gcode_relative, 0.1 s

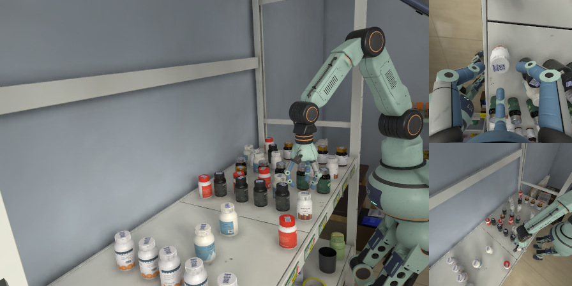R 398 229 142, 0 -1 -100, 59 -81 1, 62, tips 0 -39 146, 34 19 147, -34 19 147. Base. Camera 588 1271 601, 11 -96 -27, -99 -9 -8

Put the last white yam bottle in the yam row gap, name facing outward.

G91 G1 X-0.3 Y0.8 Z-2.5 A0.0 B0.0 C0.0 S62.7
